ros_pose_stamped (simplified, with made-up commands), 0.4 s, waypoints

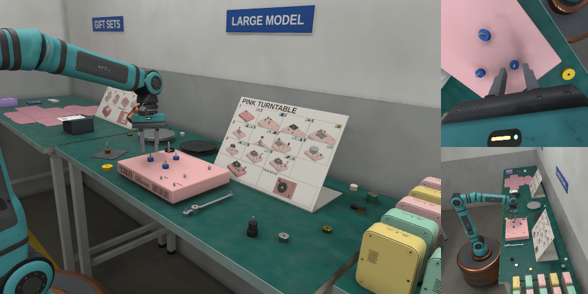R 359 342 97, 4 -16 -99, -98 -22 0, 34. Base. Camera 579 -756 460, 2 95 -30, 100 -1 3
pose: {position: {x: 0.3591, y: 0.3425, z: 0.0973}, orientation: {x: 0.778, y: -0.622, z: 0.067, w: 0.052}}
gripper: {position: 0.0343}
base: {forward: 0.0000, left: 0.0000, turn_left: 0.000}

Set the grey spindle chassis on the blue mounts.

pose: {position: {x: 0.2411, y: 0.4552, z: 0.1005}, orientation: {x: 0.614, y: -0.789, z: 0.032, w: 0.023}}
gripper: {position: 0.0483}
base: {forward: 0.0002, left: 0.0000, turn_left: 0.000}
